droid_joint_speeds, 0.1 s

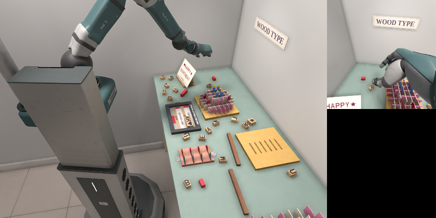R joints 53 40 106 -22 49, 486 -505 267, 62 -7 -78, 0 -100 9, 25, tips 15 19 124, 15 75 125, 7 43 74. Torso joints 817. Base. Camera -608 -423 824, 74 11 -66, 11 -99 -5

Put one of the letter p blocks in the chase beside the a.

[-0.01, 0.79, -0.67, -0.15, 0.37, 0.74, 0.000, 0.000, 0.000, 0.000, 0.000, 0.000, 0.000, 0.000, 0.000, 0.000, 0.000, 0.000, 0.00]
